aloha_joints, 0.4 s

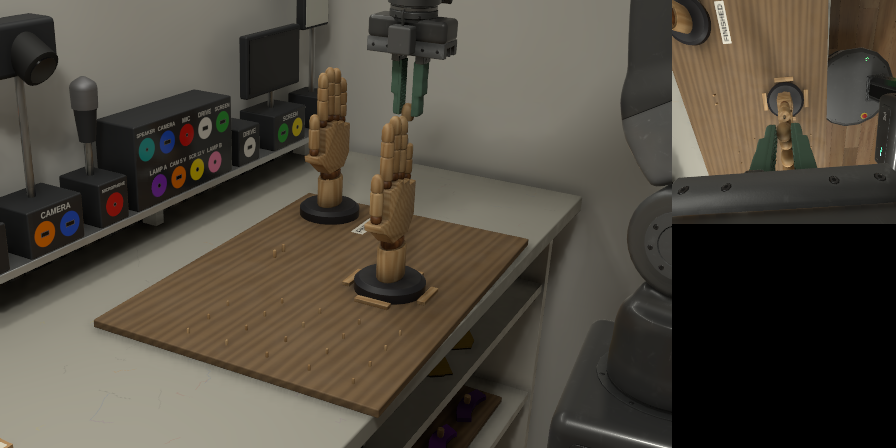R joints 18 22 86 0 72 -104, 460 -196 276, 0 0 -100, -100 6 0, 16. Torso joints 480. Base. Camera 55 940 585, 38 -85 -38, -91 -42 3
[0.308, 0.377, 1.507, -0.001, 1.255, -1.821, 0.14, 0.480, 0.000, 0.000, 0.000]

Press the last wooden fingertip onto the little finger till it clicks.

[0.312, 0.394, 1.532, -0.001, 1.213, -1.824, 0.00, 0.480, 0.000, 0.000, 0.000]
